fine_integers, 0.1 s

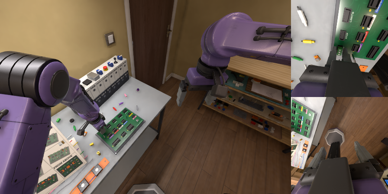R 381 -186 1241, 0 0 -100, 0 -100 0, 94. L 457 249 905, 0 0 -100, -65 -76 0, 22. Base. Camera 129 -4 1544, 68 -3 -74, -5 -100 0
38140,-18634,124099,-31404,-19,-18,9400,45663,24856,90454,-29440,10868,54,2187,0,0,0

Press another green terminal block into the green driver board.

38160,-18620,124089,-31400,-9,-14,9400,45627,24861,91191,-29511,10821,37,2687,-10,0,1
